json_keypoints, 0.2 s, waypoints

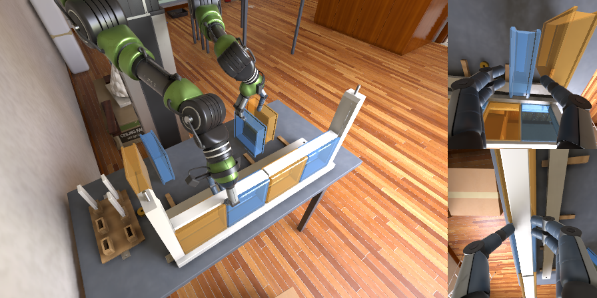R 666 -66 187, -1 -2 -100, -100 0 1, 25, tips 0 -21 144, 12 21 146, -12 21 146. L 423 209 179, 0 2 -100, -2 100 2, 58, tips 0 38 145, 12 -37 146, -12 -36 146. Base. Camera 935 -214 706, -58 34 -74, 53 84 -3
{"right": {"points": [666.3, -63.6, 306.5, 688.1, -65.6, 186.4, 643.1, -65.6, 186.7], "thumb": [0.0, -21.0, 143.9], "index": [11.5, 21.2, 146.0], "middle": [-11.5, 21.2, 146.0]}, "left": {"points": [422.4, 206.0, 298.5, 422.0, 247.7, 179.4, 423.2, 169.9, 177.6], "thumb": [0.0, 38.5, 145.3], "index": [11.5, -36.5, 146.3], "middle": [-11.5, -36.3, 146.3]}, "base": [0.0, 0.0, 0.000]}

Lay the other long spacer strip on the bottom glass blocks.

{"right": {"points": [667.4, -63.2, 307.6, 690.0, -65.2, 187.4, 643.5, -65.1, 187.7], "thumb": [0.0, -21.7, 143.8], "index": [11.5, 21.9, 146.0], "middle": [-11.5, 21.9, 145.9]}, "left": {"points": [422.4, 205.7, 298.7, 421.9, 247.6, 179.6, 423.1, 169.5, 177.8], "thumb": [0.0, 38.4, 145.3], "index": [11.5, -36.8, 146.3], "middle": [-11.5, -36.6, 146.3]}}
